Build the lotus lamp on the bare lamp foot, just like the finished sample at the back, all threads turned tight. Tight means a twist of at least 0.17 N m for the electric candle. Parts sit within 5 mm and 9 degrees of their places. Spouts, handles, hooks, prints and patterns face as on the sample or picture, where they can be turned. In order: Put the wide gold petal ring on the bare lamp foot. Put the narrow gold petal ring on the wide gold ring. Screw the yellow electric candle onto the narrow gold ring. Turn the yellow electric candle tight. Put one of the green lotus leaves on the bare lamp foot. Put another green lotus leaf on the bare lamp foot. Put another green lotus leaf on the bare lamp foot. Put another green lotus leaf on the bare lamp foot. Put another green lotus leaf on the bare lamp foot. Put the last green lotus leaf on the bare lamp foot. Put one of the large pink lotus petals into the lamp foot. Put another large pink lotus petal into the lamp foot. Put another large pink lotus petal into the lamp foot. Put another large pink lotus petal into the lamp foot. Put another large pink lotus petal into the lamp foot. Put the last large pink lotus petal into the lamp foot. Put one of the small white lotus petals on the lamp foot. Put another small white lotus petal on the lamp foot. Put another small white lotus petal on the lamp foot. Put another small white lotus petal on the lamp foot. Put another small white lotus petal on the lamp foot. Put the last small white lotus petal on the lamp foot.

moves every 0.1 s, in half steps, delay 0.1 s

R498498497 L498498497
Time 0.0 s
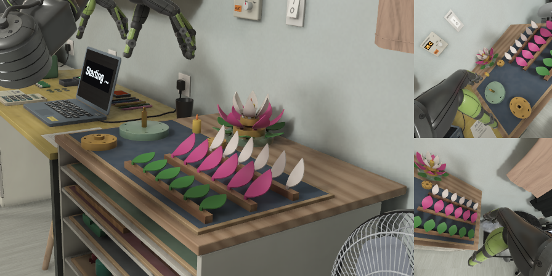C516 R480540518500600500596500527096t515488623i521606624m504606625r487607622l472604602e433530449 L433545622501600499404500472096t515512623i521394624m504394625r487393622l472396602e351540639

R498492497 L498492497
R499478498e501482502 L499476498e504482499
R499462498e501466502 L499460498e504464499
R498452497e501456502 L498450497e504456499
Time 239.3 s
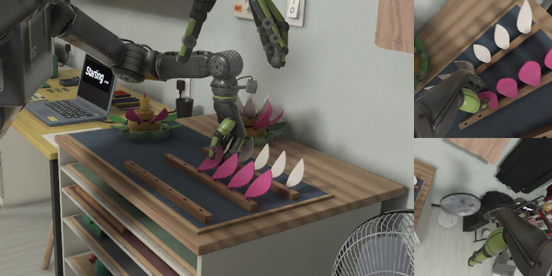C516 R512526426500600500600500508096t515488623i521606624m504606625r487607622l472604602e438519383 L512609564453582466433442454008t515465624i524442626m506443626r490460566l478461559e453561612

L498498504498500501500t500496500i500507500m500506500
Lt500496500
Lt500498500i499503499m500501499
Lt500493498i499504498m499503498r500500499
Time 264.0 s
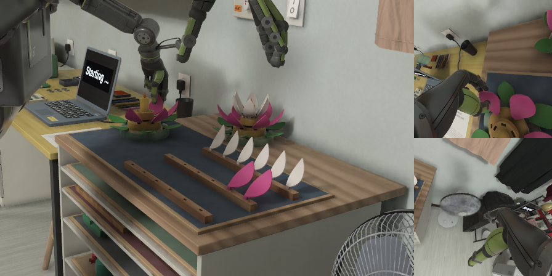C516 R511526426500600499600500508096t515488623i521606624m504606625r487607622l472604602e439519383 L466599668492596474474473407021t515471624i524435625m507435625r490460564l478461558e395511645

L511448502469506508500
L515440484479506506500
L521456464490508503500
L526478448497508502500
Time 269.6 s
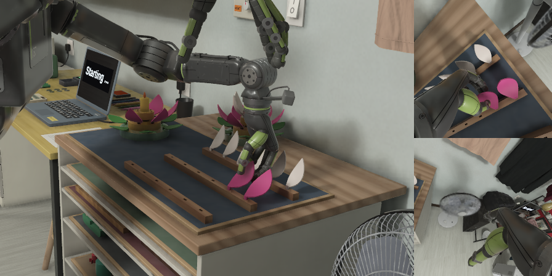C516 R512526426500600500600500508096t515488623i521606624m504606625r487607622l472604602e438519383 L529609539454582466433443453019t515470624i524436625m506437626r490460566l478461559e470555588

L498498501498500501500t500496500i500504500m500506500
Lt500496500i500504500m500506500
Lt500496500i500505500m500506500
Lt500496500i500505500m500505499
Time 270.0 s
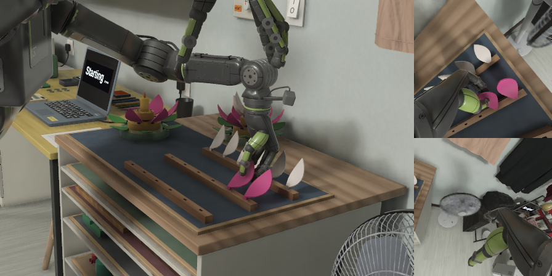C516 R512526426500600500600500508096t515488623i521606624m504606625r487607622l472604602e438519383 L529609539453581466433442454006t515465624i524442625m506445626r490460566l478461559e470555588

L497498502498500501500t500496500i500505500
Lt500501500i500505500m500501500
Lt500495498i499502499m500503498r500500499
L498494501t501488496i499503498m499507497r500500497l501499498
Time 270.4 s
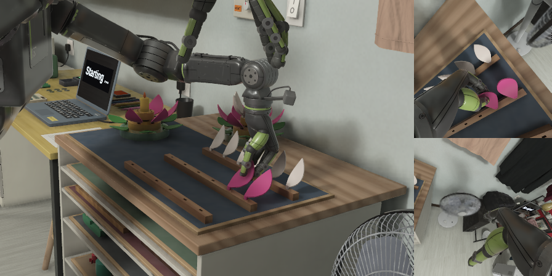C516 R512526426500600500600500508096t515488623i521606624m504606625r487607622l472604602e438519383 L529609539452581465433441454000t515462625i524447626m506448626r490460566l478461559e470555588

L497488502502500499500t502482493i498505497m499509495
L495470506502498496500t502484494m499508496r500500497l501499497
L492458513504496495500i499507497m499508496r500500497
L484458522502492496500i499507497r500500497l500500498
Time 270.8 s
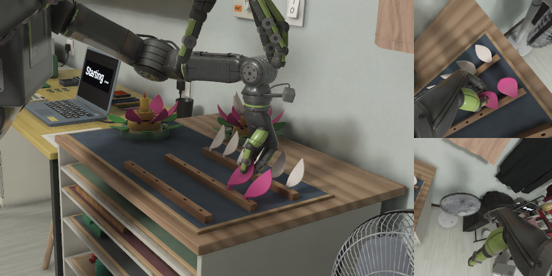C516 R512526426500600500600500508096t515488623i521606624m504606625r487607622l472604602e438519383 L529606539454582466433442453000t515460624i523447625m506449625r490460563l479460557e470554589

L474468532500488497500t501485494r500500497l500500498
L461480544502484499500r500500497l500500498
L452486556502478499500
L443488570502472499500r500499497l500499498
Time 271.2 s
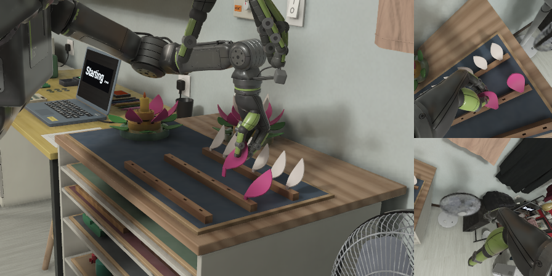C516 R512526426500600500600500508096t515488623i521606624m504606625r487607622l472604602e438519383 L523599547460584463437445445000t515460624i524448625m505449625r490460559l479460554e464555602

L433486580502468499500e443504580
L424484589503464500500e434490589
L419482598503460500500r500499499l500499499e424474595
L416482601503460500500e413470590
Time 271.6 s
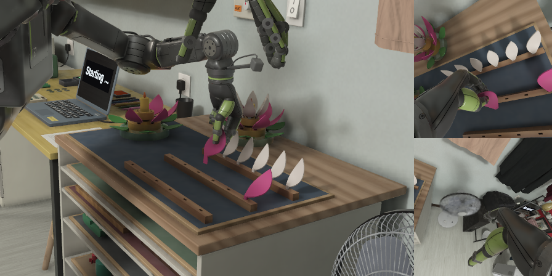C516 R512526426500600500600500508096t515488623i521606624m504606625r487607622l472604602e438519383 L510596563471585456450447431000t515460624i524448625m505449625r490459557l478459552e454555616

L416482598503460500500
L416484598503460500500r499499499
L417482600503460500500
L418482597503460500500
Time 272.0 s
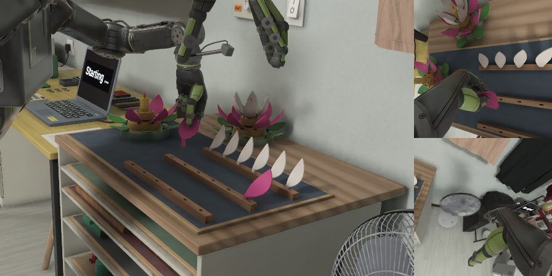C516 R511526426500600500600500508096t515488623i521606624m504606625r487607622l472604602e438519383 L493593585486586451474449418000t515460624i524448625m505449625r490458556l478458551e433548635

L418482597503460500500
L418482597504458502500
L418482597502458503500
L419482596501460502500
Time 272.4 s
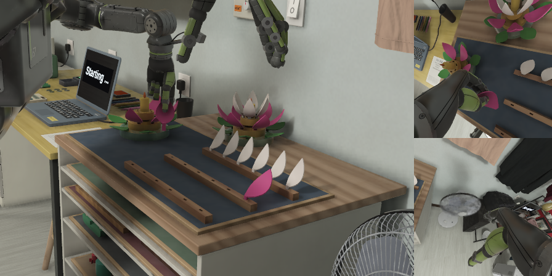C516 R511526426500600500600500508096t515488623i521606624m504606625r487607622l472604602e439519383 L476589606502587451501451413000t515460624i524448625m505449625r490457556l478458551e408530645

L418482594503460500500
L416480595504458502500
L419480596504458502500
L426482591504462502500
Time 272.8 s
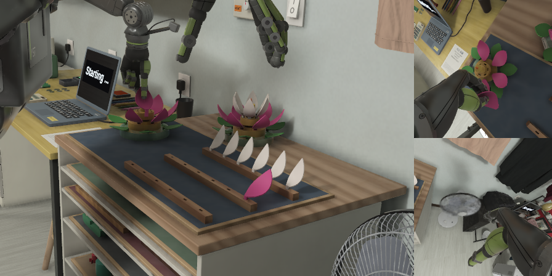C516 R511526426500600499600500508096t515488623i521606624m504606625r487607622l472604602e439519383 L458586628516588455529452417000t515460624i524448625m505449625r490457556l478458551e389500643

L431486584502466503500t500485494m500509495
L443494578502468503500
L460504570501474502500
L482522563501480502500
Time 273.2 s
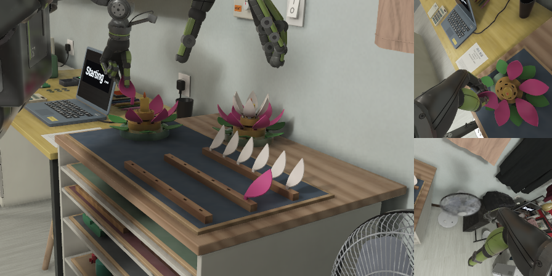C516 R511526426500600500600500508096t515488623i521606624m504606625r487607622l472604602e439519383 L444583647526589463551455427000t515460624i524448625m506449625r490457556l478458551e380488636

L502536559501484502500
L511540544501490502500
L512534529503494500500
L508522514503496500500
